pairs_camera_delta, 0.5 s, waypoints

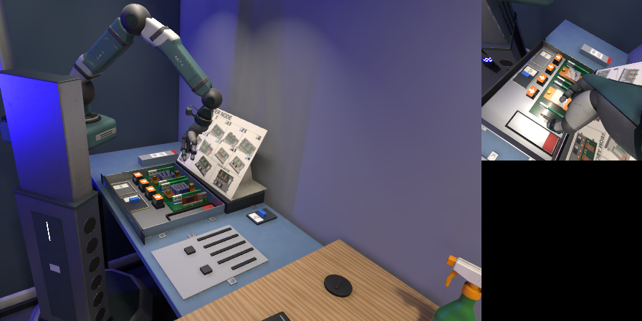R -197 -12 1232, -6 99 -12, -60 6 80, 29, tips 15 16 125, 15 77 125, 6 43 75. Base. Camera 1548, 9 -91 -40

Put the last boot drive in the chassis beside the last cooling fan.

position x=+52 y=+10 z=-10 rotation rx=-10.4 ry=+33.0 rz=+1.5 thumb thumb_x=+0 thumb_y=+0 thumb_z=+0 index index_x=+0 index_y=+0 index_z=+1 middle middle_x=-1 middle_y=+0 middle_z=+0 | base forward=+0 left=+0 turn_left=+0.0
